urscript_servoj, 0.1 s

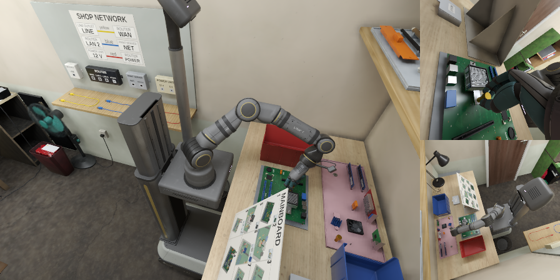R joints -46 48 -46 79 8 93 135, 458 44 70, 0 0 -100, -71 -71 0, 11, tips 13 26 104, 20 50 105, 5 50 105. Torso joints 533. Base. Camera 313 -545 839, -25 68 -69, 95 32 -3
servoj([-0.7942, 0.8462, -0.8115, 1.3810, 0.1458, 1.6226, 2.3569])
rq_move(220)
set_thumb([0.013, 0.026, 0.104])
set_index([0.020, 0.050, 0.105])
set_middle([0.005, 0.050, 0.105])
set_torso([0.533])
set_base([0.000, 0.000, 0.0000])

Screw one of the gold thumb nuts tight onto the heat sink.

servoj([-0.9487, 0.6990, -0.8092, 1.6167, -0.0847, 1.3234, 2.0852])
rq_move(211)
set_thumb([0.012, 0.024, 0.104])
set_index([0.020, 0.052, 0.105])
set_middle([0.005, 0.052, 0.105])
set_base([0.000, 0.000, -0.0002])
